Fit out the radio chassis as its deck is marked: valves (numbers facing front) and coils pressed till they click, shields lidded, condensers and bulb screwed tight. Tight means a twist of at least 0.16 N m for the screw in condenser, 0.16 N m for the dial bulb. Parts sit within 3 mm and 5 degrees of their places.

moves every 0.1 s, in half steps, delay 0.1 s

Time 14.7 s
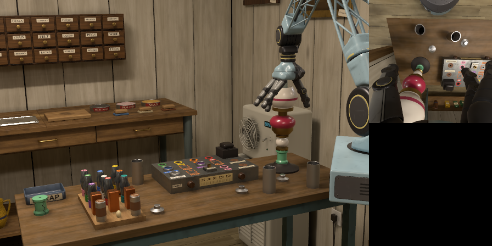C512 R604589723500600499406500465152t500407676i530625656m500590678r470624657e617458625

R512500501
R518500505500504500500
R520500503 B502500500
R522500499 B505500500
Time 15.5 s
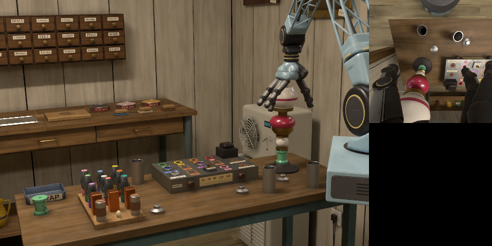C512 R608589723500600499406500467152t500407676i530625656m500590678r470624657e616458626

R527500490 B515500500
R529502490 B515500500
R531500490 B516500500
R531500488 B517500500
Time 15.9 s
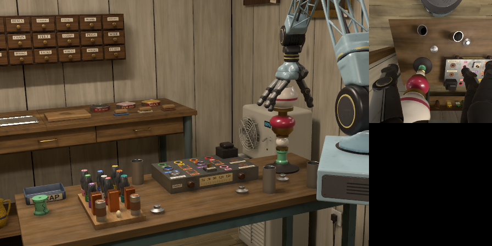C512 R608589723500600499406500467152t500407676i530625656m500590678r470624657e613456627

R531500486 B517500500
R531500488 B517500500
R531498490 B516500500
R529498490 B515500500
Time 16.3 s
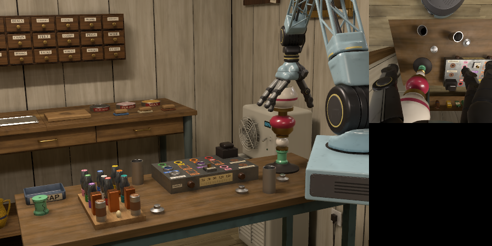C512 R608589723500600499406500467152t500407676i530625656m500590678r470624657e609455627

R525500490 B514500500
R525500490 B513500500
R520500493 B511500500
R516500495 B509500500
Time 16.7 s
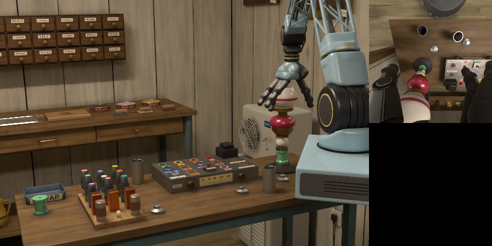C512 R607589723500600499406500467152t500407676i530625656m500590678r470624657e606455628

R514498495 B507500500
R508500497
R504500498 B502500500
hold
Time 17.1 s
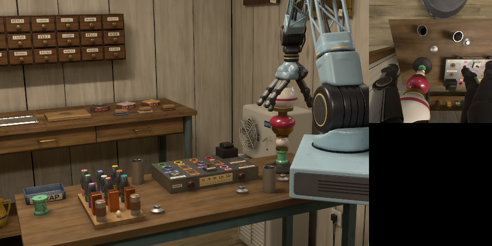C512 R607589723500600499406500467152t500407676i530625656m500590678r470624657e604454628

hold
R498500500
hold
hold
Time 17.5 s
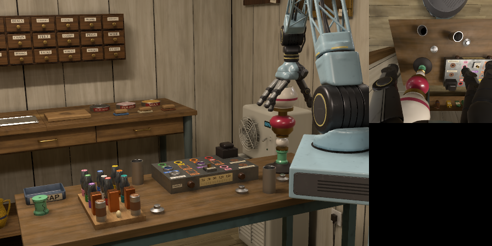C512 R607589723500600499406500467152t500407676i530625656m500590678r470624657e604454628

hold
R487502493t500503500m500497500
R471506482t500506500m500494500
R441510464500498500500t500509500m500491500
R418514449500496500500t500510500m500490500
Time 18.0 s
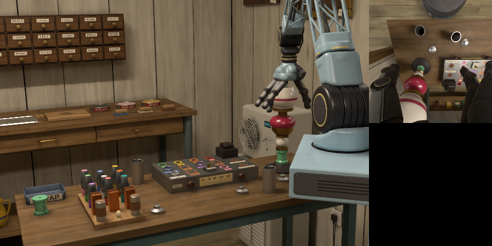C512 R602590720500600499406500466147t500413676i530625656m500584679r470624657e603453626

R400518438500494500500t500510499m500490499
R391522433500494500500t500509499m500490499
R387522431t500507500m500490500
R387522429500496500500t500506500m500489500
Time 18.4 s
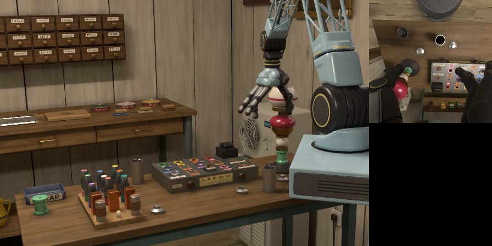C512 R581594707500600499407500463123t500424676i530625656m500571678r470624657e596451619

R387522431500494502500t500507500m500489500
R385522431500494502500t500507500m500488500
R387522429t500508500m500489500
R387522429498496500500t500508500m500488500
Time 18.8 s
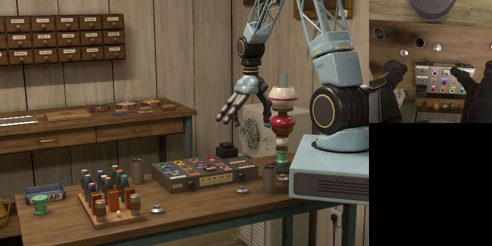C512 R558599692500600500408500461102t500432676i530625656m500557678r470624657e589450614

R387522431498494502500t500509500m500489500
R387524431500494502500t500509500m500495500
R387524431500494502500t500509499m500496500
R385522429t500509500
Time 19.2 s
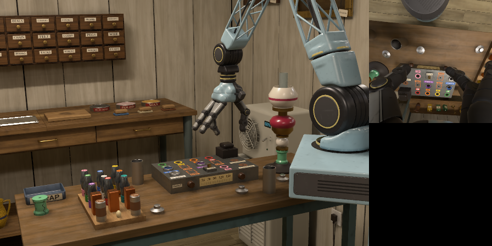C512 R535604678501600500410500457084t500441676i530625656m500548678r470624657e580451612

R385520431500496502500t500509500
R387522431500494502500t500502500i500499501m500493499
R387522429t500517498i500495505m500471494r500495504
R387522431500494502500t500502500i500500501m500501500r500501500
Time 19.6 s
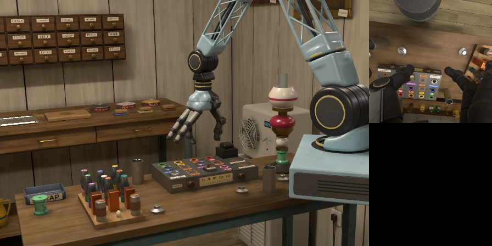C512 R512608664500600500411500454065t500449676i530624658m500538677r470623658e569453610

R387522431t500502500m500506501r500501499
R387522431498494502500i500502498m500516503
R387522429t500499500m500507501
R387522429500494500500
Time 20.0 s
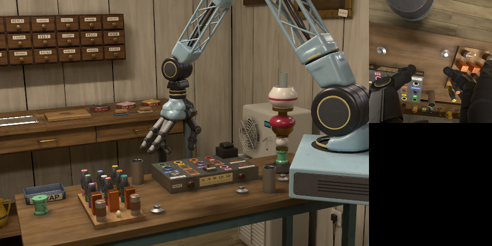C512 R489613649500600499413500451070t500452676i530623659m500545678r470624657e556458608

R389522429i500503497
R387522431500494502500
R387522433
R387522431500494502500
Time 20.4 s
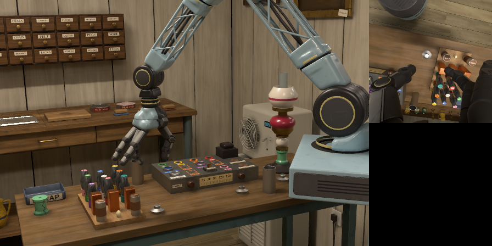C512 R467617635501600500414500449070t500452676i530623659m500545678r470624657e542466604

R387522429
R387522429500494502500
R389522433
R393522435500494502500
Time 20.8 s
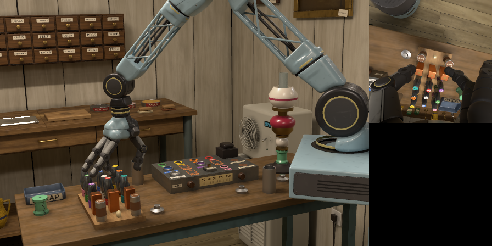C512 R444622621501600500416501446070t500452676i530623659m500546678r470624657e527475599

R406518442e442546468
R425514453500496502500
R448510467
R469506482
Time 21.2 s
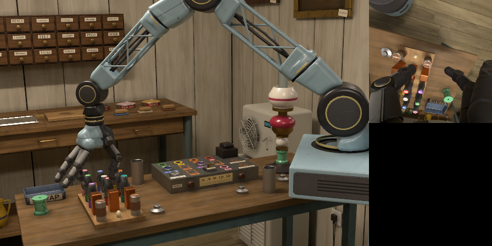C512 R428625611501600500417501444071t500452676i530623659m500546678r470624657e517484594

R485502491
hold
hold
hold
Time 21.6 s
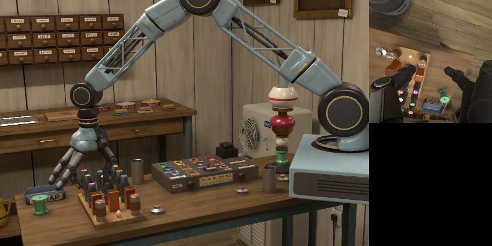C512 R426626609500600500417500444071t500452676i530623659m500546678r470624657e516485593

hold
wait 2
R503512512500498500500t500504500i500502498m500496500
R508526524500496500500t500505500m500495500
R512546537500494500500t500505500
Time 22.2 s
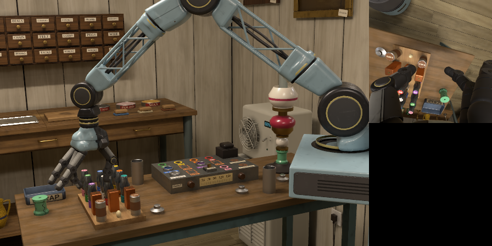C512 R426627611500600500418500443068t500453676i530622659m500544678r470624657e516486595

R515554543500492500500t500511498i500501499m500484497r500498502
R513548539t500501500i500503497m500499500r500501500
R508532528500496500500t500500501i500504496
R503514512t500497501
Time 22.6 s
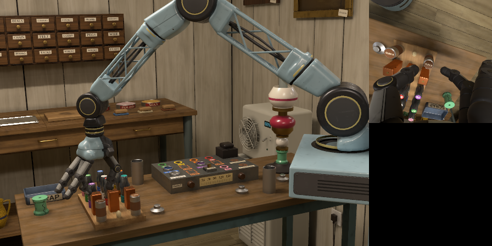C512 R429637619501600500420500439053t500459675i530621660m500536677r470625657e514491600

hold
Ri500503497
hold
hold
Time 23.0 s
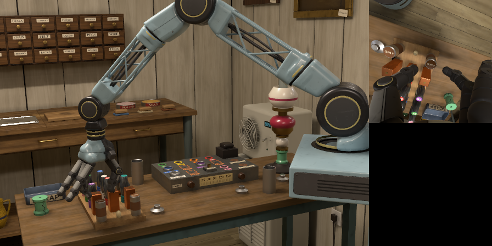C512 R429638619500600500421500439060t500457676i530619662m500540678r470623658e514491601

Ri500503497
hold
Ri500503497
Ri500503497
Ri500503497
Ri500506494
R500506500t500504500m500496500
R500520498498500500500t500505500m500495500
R500534498t500505500m500495500
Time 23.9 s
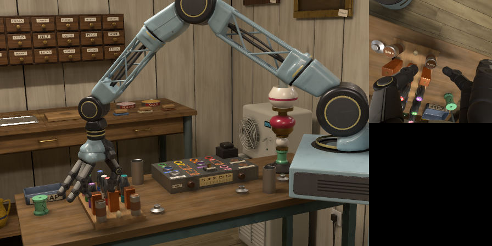C512 R429639619500600500421500439057t500459676i530618662m500539678r470623658e513492601

R500536498498500498500t500505500m500495500
R500530498t500506500m500495500
R500524498t500506500m500495500
R500516500t500506500m500495500
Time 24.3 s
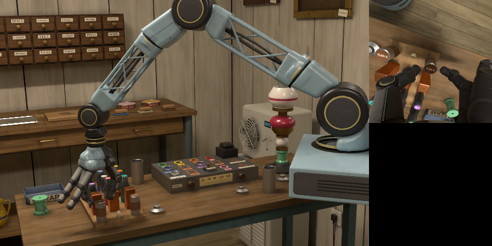C512 R429646619501600499421500439045t500464676i530619662m500533678r470623659e510496602

Rt500506500m500495500
Rt500506500m500495500
Rt500506500m500495500
Rt500506500m500495500
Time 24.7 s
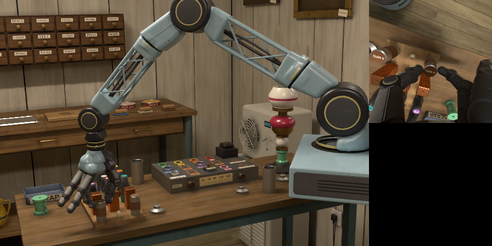C512 R429647619501600499421500439033t500471676i530619662m500527678r470623659e510497602

Rt500508497i500505495m500488496r500501499
Rt500524490i500503498m500463483r500498502
Rt500538480i500499501m500444465r500495504
Rt500542476i500495504m500440457r500492507
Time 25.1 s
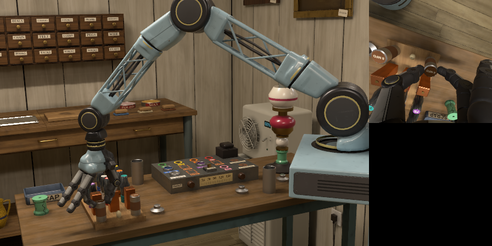C512 R429647619501600499421500439028t500474675i530619662m500525678r470621660e510497602

Ri500492506m500439457r500491507
Ri500492506r500493505
Rt500540478i500494504r500495504
R502494502i500494504r500495503
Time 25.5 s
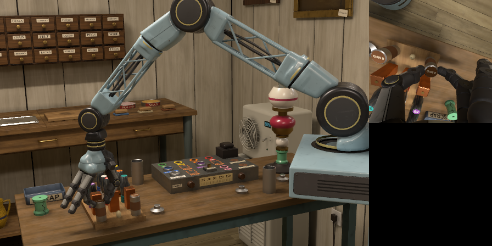C512 R429647619501600499421500439026t500476674i530612668m500525678r470611668e510497602

R502486502
R500474500i500495503r500499501
R500466500
R500470500
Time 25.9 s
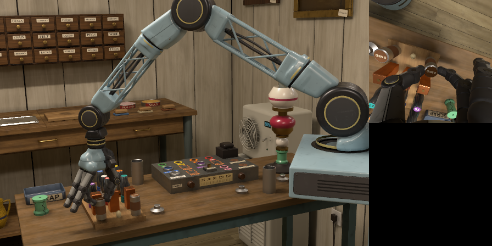C512 R429644619501600499421500439026t500476675i530606671m500525678r470604673e512494602

Ri500497502
R500496500500500500500
hold
Ri500500499
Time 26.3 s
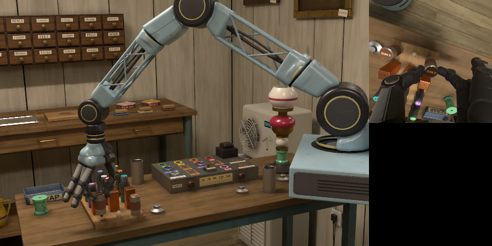C512 R429641619501600499421500439026t500476675i530603673m500525678r470606671e512493602

R502498502
R506488506i500500499
R513472511500498500500i500495502
R523446520500494500500i500493503
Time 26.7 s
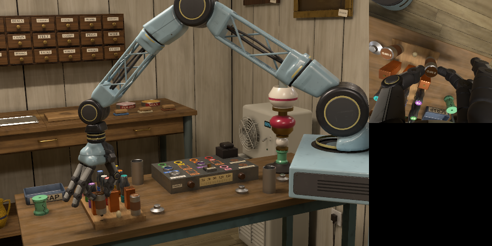C512 R430640620501600499421500439026t500476675i530602673m500525678r470606671e514491602

R536430532500492500500
R557430550500488500500
R572444563500486500500
R585458577500482500500
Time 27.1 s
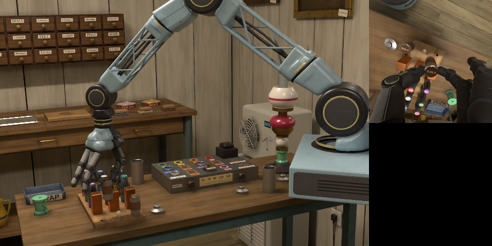C512 R439627627501600499425500433026t500476675i530596675m500525678r470606671e525480606

R592466582500482500500
R596476586498480500500
R598484584498480500500
R598488586500480500500
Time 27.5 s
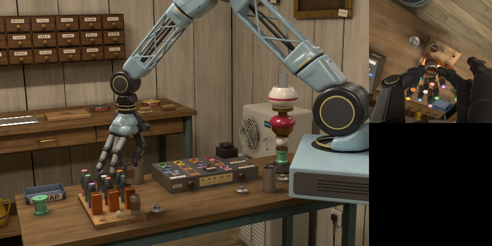C512 R457621644499600499435499424026t500476675i530596676m500525678r470606671e539472616

R596488586500480500500
R596488586500480498500
R598490586500480498500
R596490586500482500500
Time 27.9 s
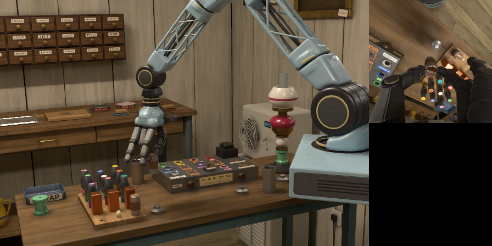C512 R476618661500600498447498415026t500476675i530596676m500525678r470606671e553468624

R598490586500482500500
R598490586500480500500e560492532
R598488584500480500500e560492530
R598488584500480500500e560496532
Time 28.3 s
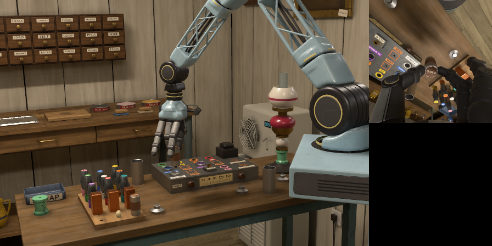C512 R496617679499600498459498409026t500476675i530596676m500525678r470606671e566466632

R596488586500480500500
R596490588500480498500
R596488586500482498500
R596490584500482500500
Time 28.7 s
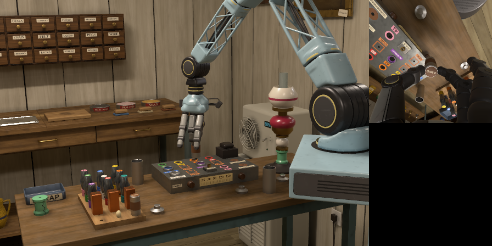C512 R515614696499600497473497404026t500476675i530596676m500525678r470606671e578466639

R598490586498480500500
R598488586500480500500
R596488584500480500500
R594490582500482500500
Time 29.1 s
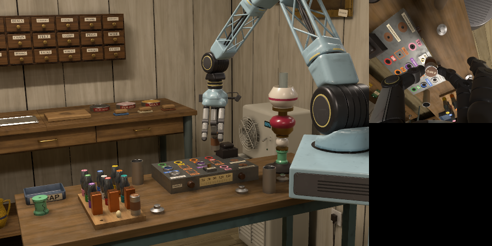C512 R535612714499600496486496401026t500476675i530596676m500525678r470606671e590468646

R587498578500482500500
R570516563500486500500
R551534545500490500500
R530536524t500540479i500499501m500438456
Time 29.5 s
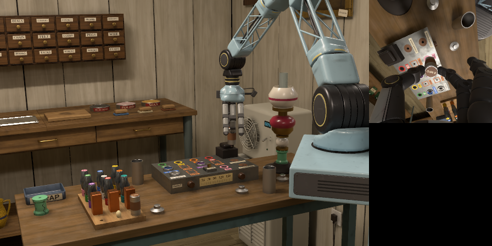C512 R551613728499600495498495400026t500476675i530596676m500525678r470606671e599473653

R513528511
R502514502502498500500
R500506500
hold
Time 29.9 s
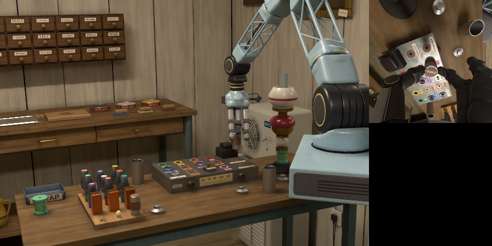C512 R554618731499600496500496400026t500476675i530595676m500525678r470606671e599475656

hold
hold
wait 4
R527508512498500498500
R550518525498500496500
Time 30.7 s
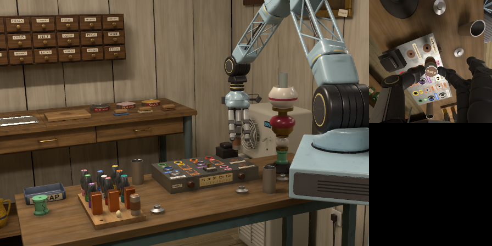C512 R554619731499600496500496400026t500476675i530595676m500525678r470606671e600476656

R544532523
R517540511
R500546500
R500546498
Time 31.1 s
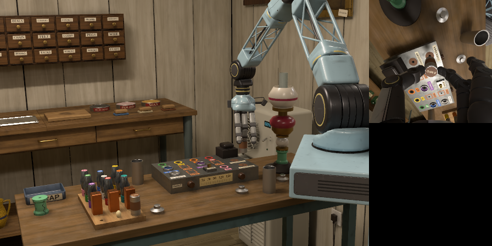C512 R561625735500600495500495400026t500476675i530595676m500525678r470606671e601481661

R500536500
R498524498
R498512498
hold
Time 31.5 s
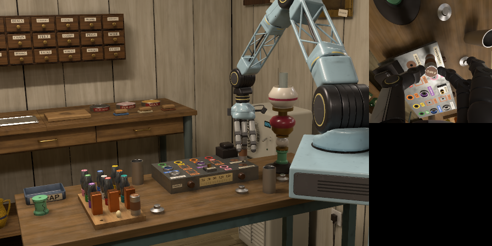C512 R561632734501600495500495400026t500476675i530595676m500525678r470606671e600484663

R500498500
hold
hold
hold
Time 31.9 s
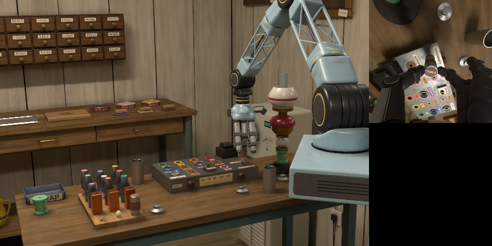C512 R561633734501600495500495400026t500476675i530595676m500525678r470606671e600483663

hold
R502502500
R502506500
R502508500498500502500
R500506498
R500506498
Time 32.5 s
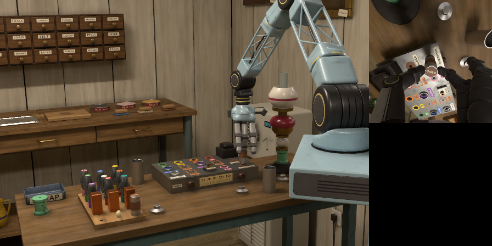C512 R561634734500600494500494400026t500476675i530595676m500525678r470606671e601484664

R500510498
R500510500
R500510500
hold
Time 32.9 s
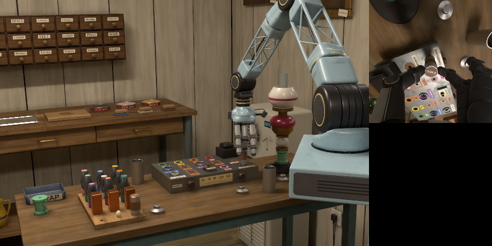C512 R561636734500600494500494400026t500476675i530595676m500525678r470606671e601485665

hold
Rt500539480m500438455
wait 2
R502500500500524500500
R502502500500550500500
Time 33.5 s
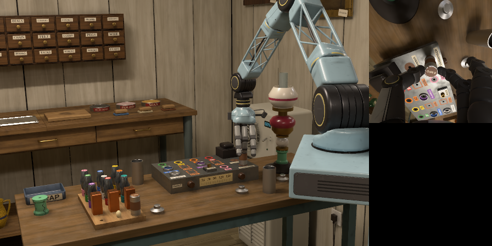C512 R561636734500600494499494400026t500476675i530595676m500525678r470606671e600485665

R502502498500578500500
R502502498500598500500
R502502498500608500500e451488481
R502502498500610500500
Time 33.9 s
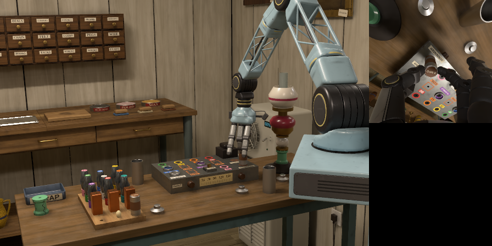C512 R561636734497600496445495417026t500476675i530595676m500525678r470606671e593483662

R502502498500612500500
R500502498500612500500
R500502498500610500500
R500502498500610500500
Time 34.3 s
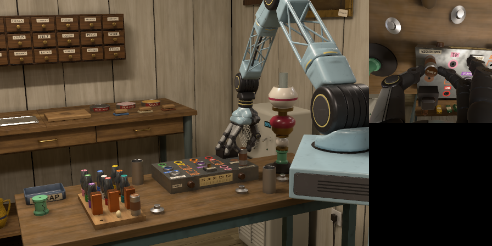C512 R561636734495600499402495480026t500476675i530595676m500525678r470606671e583481658

R500502498500608498500
R500502498502606498500
R500502500502606498500
R500502500502606500500
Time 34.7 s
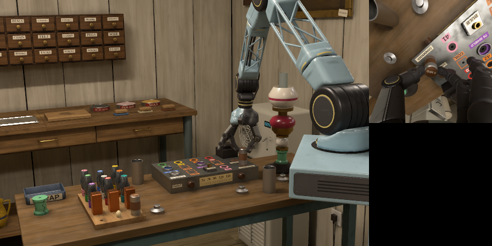C512 R561636734497600502415496553026t500476675i530595676m500525678r470606671e571482654

R500502500500604500500e428514479
R500502500500602500500
R500502500500600498500
R502502500502586498500
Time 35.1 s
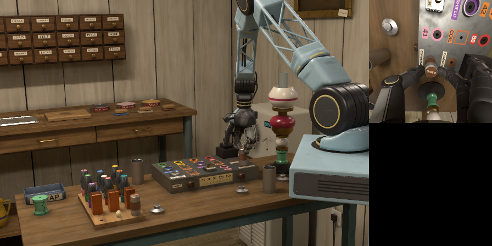C512 R560636734499600504473496596026t500476675i530595676m500525678r470606671e558485650

R502502500502568498500
R502502500500540498500
hold
hold
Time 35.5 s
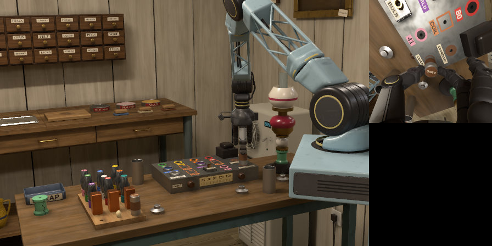C512 R560636734502600504514496599026t500476675i530595676m500525678r470606671e552487648

hold
R502500500502498500500t500523491m500460480r500501499
R500500500t500502499m500495499r500501500
Rt500499500m500500501
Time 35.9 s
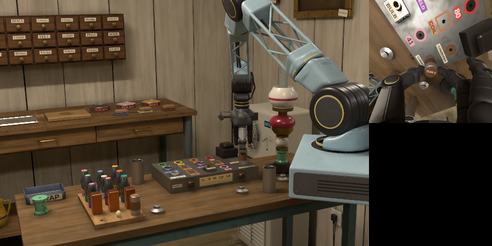C512 R560636734502600504513495599028t500475675i530595676m500526678r470605672e552487647

Rm500501500r500501499
Rt500500499
Rm500500499r500499501
Rt500496500m500503500r500498502
Rt500491501i500515492m500507500r500509494
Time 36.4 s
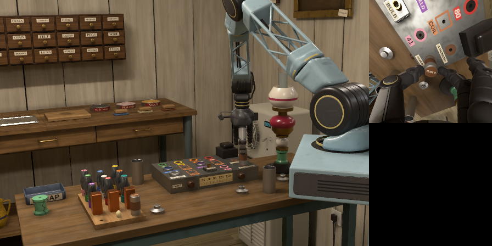C512 R560636734502600504513495599032t500473674i530595676m500528678r470606671e552487647

Rt500489501i500519489
Rt500493501i500519489m500504500r500515488
Rt500497501i500516489
R500498500496488500500i500512491r500509492
